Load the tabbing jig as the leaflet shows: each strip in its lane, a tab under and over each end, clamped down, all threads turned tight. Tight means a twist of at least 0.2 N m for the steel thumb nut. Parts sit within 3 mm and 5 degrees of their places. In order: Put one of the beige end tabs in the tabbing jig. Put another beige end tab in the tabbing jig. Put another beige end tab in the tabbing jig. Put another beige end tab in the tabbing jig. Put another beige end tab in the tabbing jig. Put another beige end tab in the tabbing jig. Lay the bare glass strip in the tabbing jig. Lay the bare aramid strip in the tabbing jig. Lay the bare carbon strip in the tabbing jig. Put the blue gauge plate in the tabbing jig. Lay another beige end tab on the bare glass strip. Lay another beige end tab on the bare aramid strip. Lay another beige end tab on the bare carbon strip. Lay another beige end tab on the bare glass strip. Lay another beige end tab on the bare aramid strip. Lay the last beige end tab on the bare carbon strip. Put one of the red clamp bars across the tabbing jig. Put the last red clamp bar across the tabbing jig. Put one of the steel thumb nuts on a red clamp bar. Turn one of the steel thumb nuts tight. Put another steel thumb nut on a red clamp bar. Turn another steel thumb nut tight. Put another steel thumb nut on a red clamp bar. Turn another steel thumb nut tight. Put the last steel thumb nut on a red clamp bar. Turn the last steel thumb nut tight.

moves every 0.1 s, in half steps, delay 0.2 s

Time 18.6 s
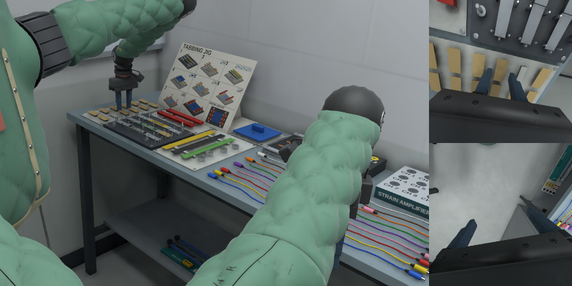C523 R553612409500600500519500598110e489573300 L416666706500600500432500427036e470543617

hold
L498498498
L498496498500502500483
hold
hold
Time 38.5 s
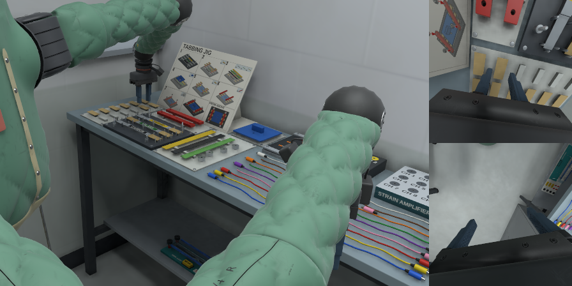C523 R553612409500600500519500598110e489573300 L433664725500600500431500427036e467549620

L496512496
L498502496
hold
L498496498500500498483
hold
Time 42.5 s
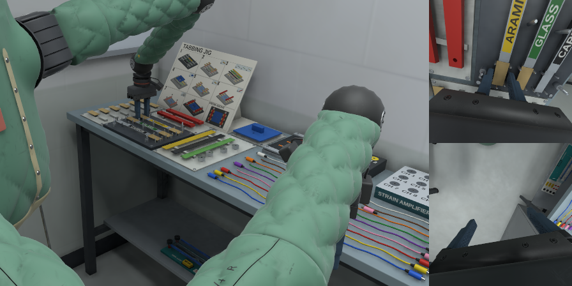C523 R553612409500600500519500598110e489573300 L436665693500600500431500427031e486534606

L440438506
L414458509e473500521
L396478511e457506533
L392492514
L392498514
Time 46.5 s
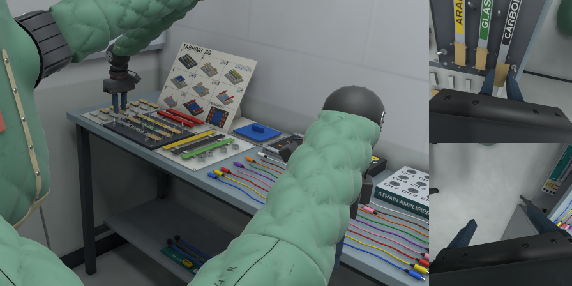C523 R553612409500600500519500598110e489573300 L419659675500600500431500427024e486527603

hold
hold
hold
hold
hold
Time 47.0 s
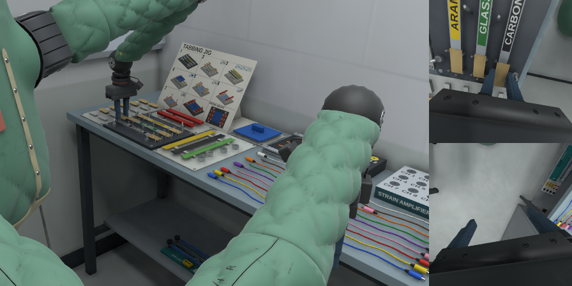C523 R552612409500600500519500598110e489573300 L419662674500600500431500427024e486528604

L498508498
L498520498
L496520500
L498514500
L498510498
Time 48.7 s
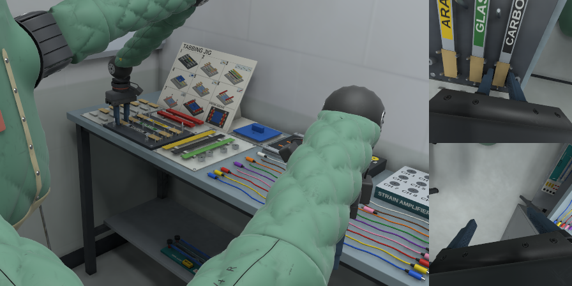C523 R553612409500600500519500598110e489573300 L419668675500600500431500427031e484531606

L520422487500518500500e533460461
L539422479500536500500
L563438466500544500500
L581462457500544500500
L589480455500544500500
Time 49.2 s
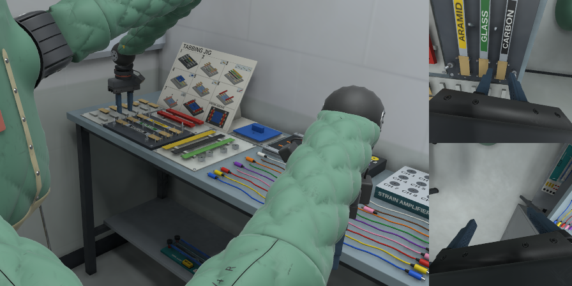C523 R552612409500600500519500598110e489573300 L426651671500600500419500441034e493519595

L591490455500544500500e540466441
L593494455500546500500
L588496453498544500500
L592496451498546500500
L592496451500544498500e534480441
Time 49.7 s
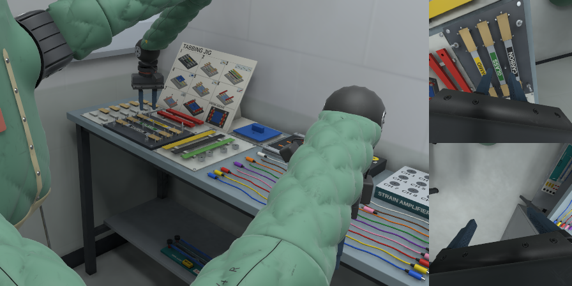C523 R553612409500600500519500598110e489573300 L451648659500600500402500480034e503510579

L592496453500544498500e530480443
L592496453500546500500e530486441
L592496453500546500500e532490439
L592496453500544498500e532492439
L591496455500544500500e530496443
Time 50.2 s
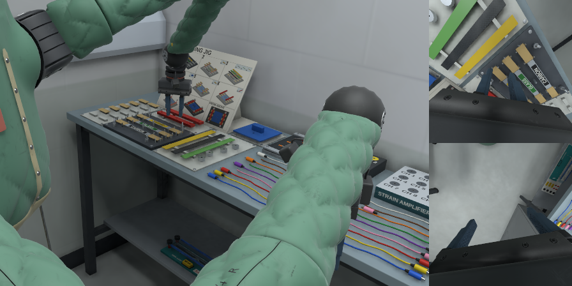C523 R553612409500600500519500598110e489573300 L477648647500600500403500523034e510503563

L589496455500544500500
L589496455500542498500
L579498459500538498500
L551504472500528500500e519512471
L526512485500518500500
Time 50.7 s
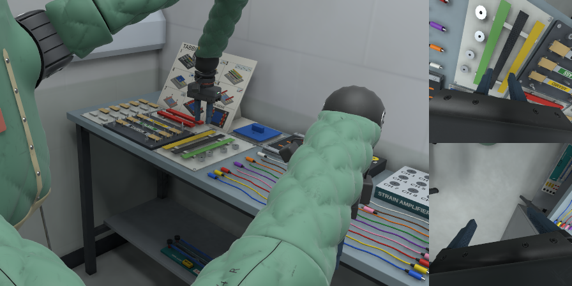C523 R553612409500600500519500598110e489573300 L502648635500600500420500560034e516500549

L506510496
L500502498
hold
hold
hold
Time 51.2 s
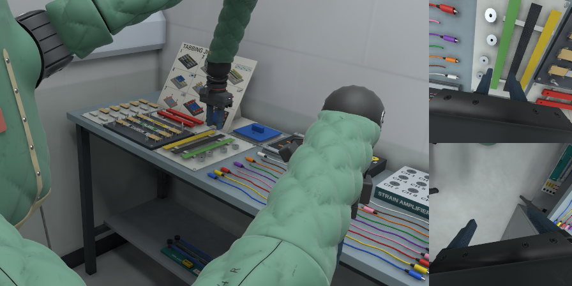C523 R552612409500600500519500598110e489573300 L507650632500600500427500568034e516500549

hold
hold
L496496500
hold
hold
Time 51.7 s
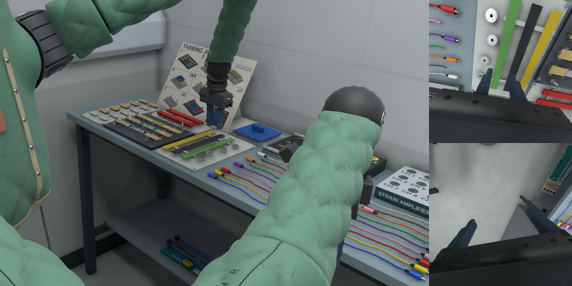C523 R553612409500600500519500598110e489573300 L507650632500600500427500568034e516500549

hold
L500524496500502500500
L500554496
L500568500e513556528
L498560500
L498544498
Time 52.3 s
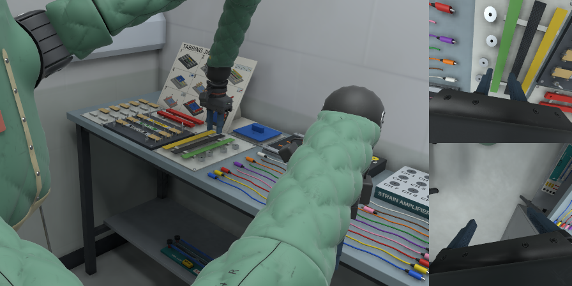C523 R553612409500600500519500598110e490573300 L507658631500600500427500569034e517507554

L496528496
L498512496
L498502498500500500485
hold
hold
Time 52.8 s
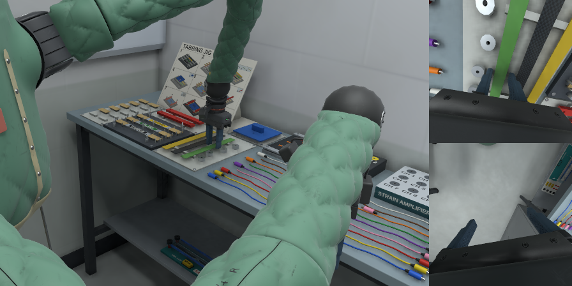C523 R552612409500600500519500598110e489573300 L508668632500600500427500569034e518512557

hold
L498492500
L496468500500496498493
L492440500500490498504e505478472
L468428513500472500500e503478474
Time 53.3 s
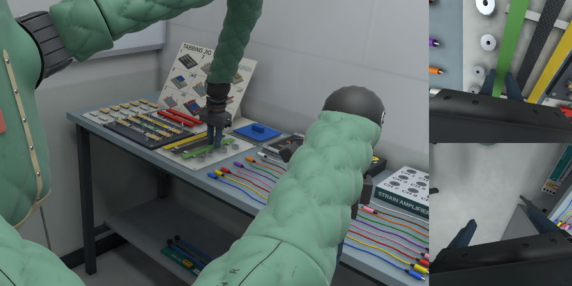C523 R553612409500600500519500598110e489573300 L508667632500600500427500569024e517510556

L443432530500454500500e504492486
L421454545500446500500e500510510
L412476553500444500500e497522528
L408492555500444502500e493532540
L408496553500444500500e491534544
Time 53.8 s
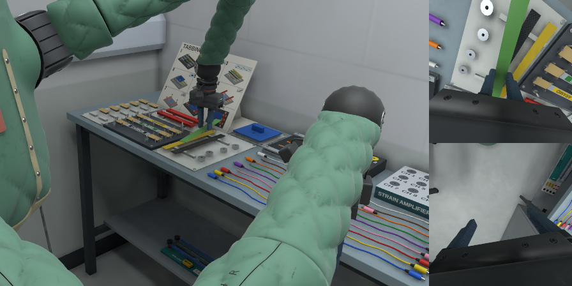C523 R552612409500600500519500598110e490573300 L494652639501600500407501538024e514506558

L406494553500444500500e490536546
L406494551500444500500e486536549
L406496551500444500500e484538551
L406496551502444500500e482540551
L404498553500444500500e480544553
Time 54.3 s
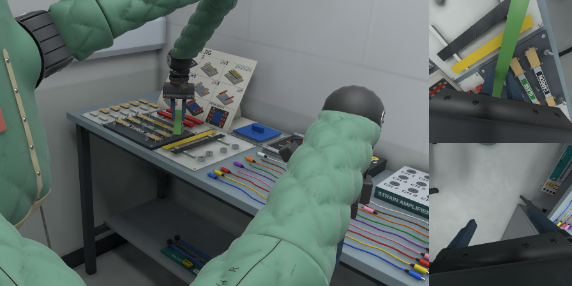C523 R553612409500600500519500598110e489573300 L470652654501600499401501485024e509513573

L408502553500446500500e476542553
L412510551500446500500e472544555
L425518542500452500500e474544549
L451528526500464500500e483540535
L478530509502478500500e495532518
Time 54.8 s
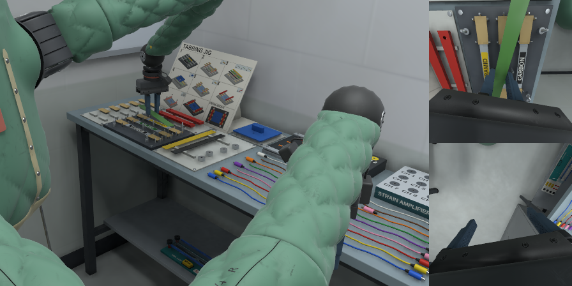C523 R552612409500600500519500598110e489573300 L445654669501600499422500438024e500523589

L494518498502490502500e502516504
Le504506498
hold
hold
L498510500498500496500
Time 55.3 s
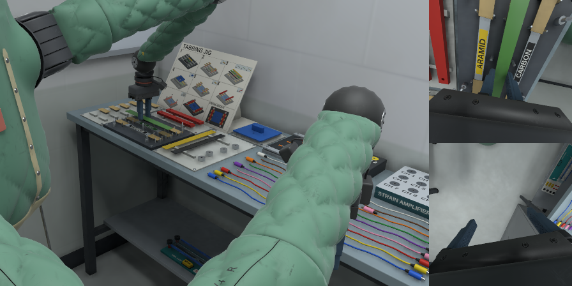C523 R553612409500600500519500598110e489573300 L441660671500600500432500427024e498526592

L500524498496500494500
L498526498
L498520498
L496510500
L494504500502500500500
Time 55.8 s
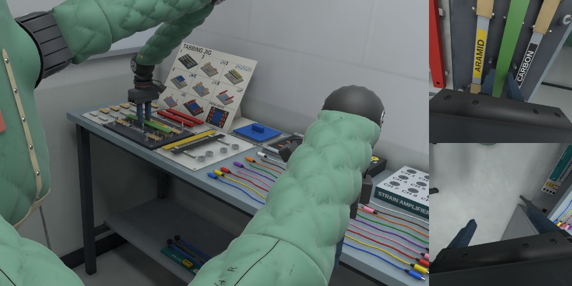C523 R552612409500600500519500598110e489573300 L441665671502600498431500427024e496528595

L494502502502500502500
L494504502502500504500
hold
hold
L494504500502500502500
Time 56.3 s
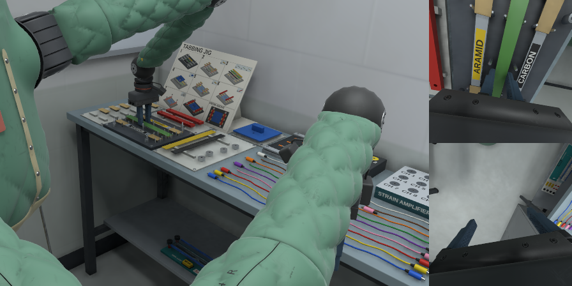C523 R553612408500600500519500598110e489573300 L441666671501600499431500427024e496529595

hold
hold
L494504502
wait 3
L496504500
L498504498
hold
L498504498
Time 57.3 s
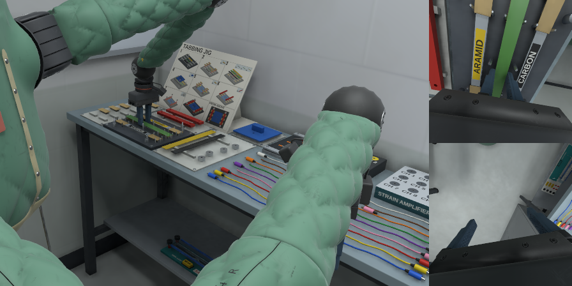C523 R553612409500600500519500598110e490573300 L441666671501600499431500427024e496529595

hold
L496498500
hold
hold
L496498500
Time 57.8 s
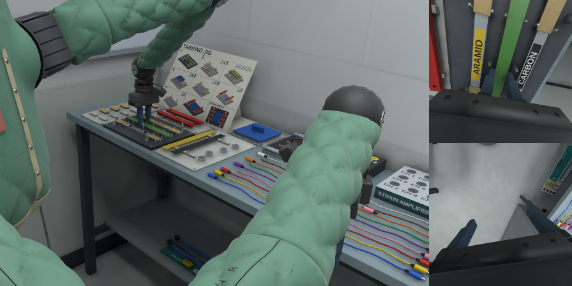C523 R553612409500600500519500598110e489573300 L441667671501600500431500427024e496530595

hold
L496498500500500500510
L496498500500500500507
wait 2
L498490498
L498468498
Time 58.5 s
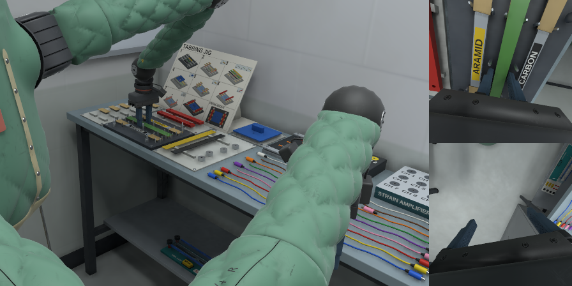C523 R553612409500600500519500598110e489573300 L441667671500600499431500427031e496530595

L500444496502496500503
L508432490502478500500
L515434481500458500500e535482457
L531446473498448500500e540484449
L545462464498444500500e546490440
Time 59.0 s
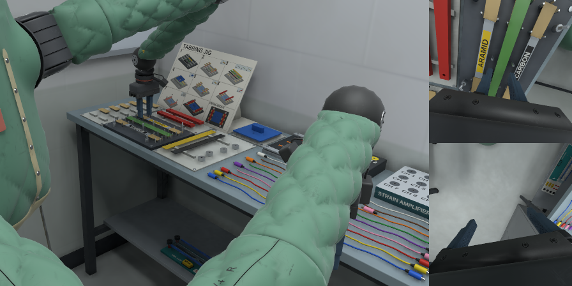C523 R553612409500600500519500598110e489573300 L443654669500600500444500417034e501524588

L549476458500444500500e548498438
L553482454500446500500e548496434
L554488452500446500500
L554492452500444500500
L554496452500444500500
